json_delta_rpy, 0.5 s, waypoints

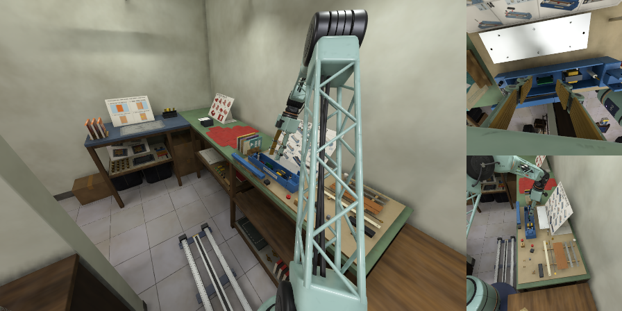R 638 -521 127, 1 30 -95, -96 28 8, 68. Base. Camera 56 162 648, 72 -45 -53, -53 -85 0

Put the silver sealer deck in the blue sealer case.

{"arm": {"position": {"x": 1.9, "y": -42.7, "z": 10.3}, "rotation": {"roll": -9.0, "pitch": 5.4, "yaw": -32.5}, "grip": 0.46}, "base": {"forward": -0.2, "left": 0.0, "turn_left": 0.0}}
